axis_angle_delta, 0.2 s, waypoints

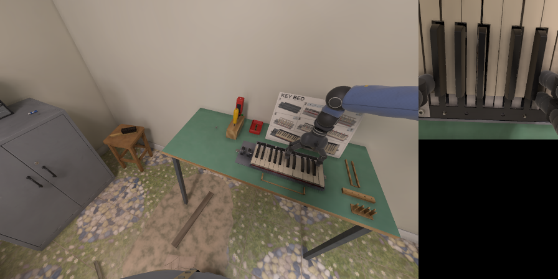R 754 -380 51, -2 2 -100, 23 97 2, 128, tips 0 -78 176, 15 73 178, -15 73 178. Base. Camera 131 2 704, 71 14 -69, 19 -98 -1

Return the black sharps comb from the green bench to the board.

position: 0.0 0.0 -0.1; rotation: 0.98 0.06 0.19 0.3; gripper: 13.2; thumb: 0.0 -0.2 0.0; index: 0.0 0.2 0.0; middle: 0.0 0.2 0.0
base: 0.0 0.0 0.0
